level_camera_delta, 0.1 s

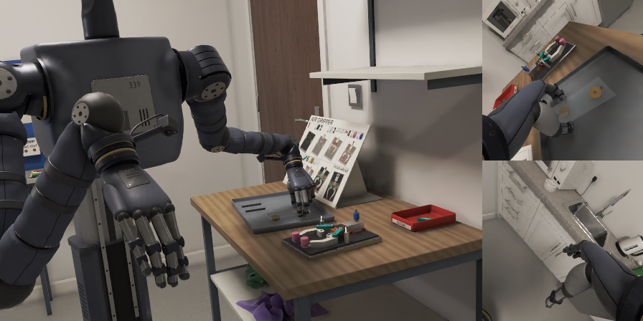R -138 261 634, 0 100 0, 60 0 -80, 96, tips 15 -12 123, 21 106 124, 4 106 125, -13 107 122, -28 104 102. L 141 497 1524, 0 100 0, -23 0 97, 47, tips 15 -15 124, 24 -77 125, 6 -77 125, -10 -40 64, -21 -39 57. Base. Camera 524, -2 20 98, 100 9 0

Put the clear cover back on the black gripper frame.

R500500500 L500497500500500500485t501480497i499511498m500511497r500500497l501499498 B500500500
